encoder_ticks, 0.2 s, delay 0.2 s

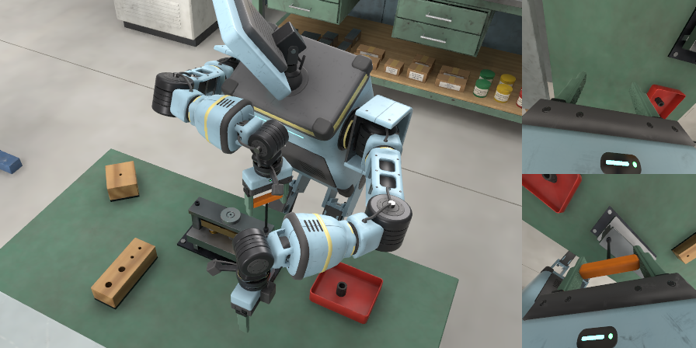R joints 141 -7 -88 85 113 -92 28, 383 121 244, 0 -1 -100, 90 -43 1, 83. L joints 126 34 -89 71 -85 98 -44, 615 256 184, 0 0 -100, -99 -17 0, 78. Torso joints 394. Base. Camera 1128 655 1212, -58 -43 -69, -60 80 0
3656,1974,1042,3016,3336,1006,2361,83,3483,2439,1039,2854,1078,3163,1553,78,394,0,0,2048

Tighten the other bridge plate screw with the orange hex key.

3606,1970,1095,3013,3281,955,1807,73,3484,2439,1039,2854,1078,3163,1553,78,394,0,0,2048
